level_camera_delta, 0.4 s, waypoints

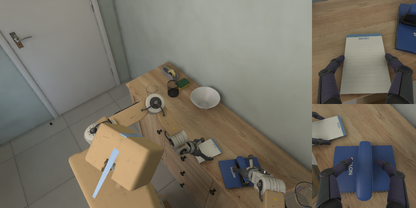R 362 1070 467, -1 79 61, 100 0 1, 58, tips 0 -37 146, 0 37 146. L 196 1117 597, 65 70 28, 39 0 -92, 100, tips 0 60 146, 0 -56 147. Camera 1131, -6 76 65, 100 8 0

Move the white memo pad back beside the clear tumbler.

R500470500500500500501t500499500i500501500 L500484500500500501485t500480501i500528499
